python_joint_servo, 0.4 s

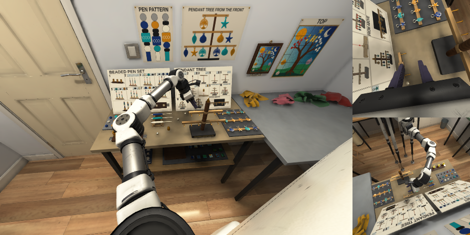R joints -3 89 76 66 72 81 49, 755 -417 108, -20 -50 -84, -93 37 1, 36. Torso joints 521. Base. Camera 246 -37 540, 68 -33 -66, -44 -90 0
arm.servo_j([-0.059, 1.557, 1.329, 1.148, 1.252, 1.416, 0.857])
arm.gripper.move(0.036)
torso.move(0.521)
base.move(0.000, 0.000, 0.000)

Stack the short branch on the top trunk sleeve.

arm.servo_j([0.060, 1.499, 1.336, 0.885, 1.259, 1.385, 1.036])
